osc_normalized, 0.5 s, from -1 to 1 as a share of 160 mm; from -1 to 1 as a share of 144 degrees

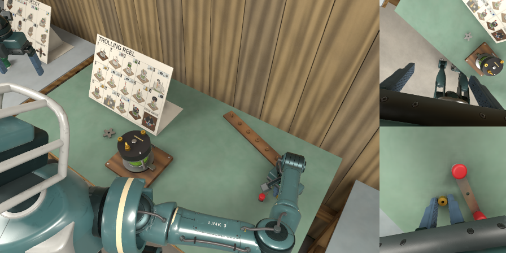R 294 -634 15, 0 -1 -100, 70 71 -1, 21. L 438 208 415, -1 0 -100, 0 -100 0, 110. Base. Camera -223 -403 990, 64 9 -77, 11 -99 -3

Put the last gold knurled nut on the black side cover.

[0.011, 0.055, 0.153, 0.000, 0.000, 0.000, 0.87, 0.000, 0.000, 0.000, 0.000, 0.000, 0.000, -1.00, 0.000, 0.000, 0.000]
